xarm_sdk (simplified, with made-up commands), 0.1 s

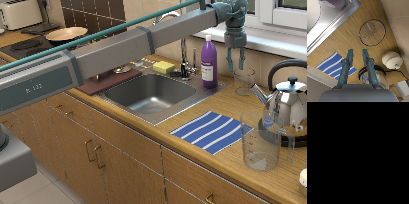R 951 -202 1039, 2 1 -100, 83 -56 2, 26. Camera -141 -1079 1615, 55 71 -45, 75 -65 -10
arm.set_servo_cartesian([951.3, -201.7, 1039.0, 179.1, -1.1, 55.7])
arm.set_gripper_position(228)

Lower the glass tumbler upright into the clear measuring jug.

arm.set_servo_cartesian([958.8, -197.7, 1039.0, 178.0, -0.8, 67.2])
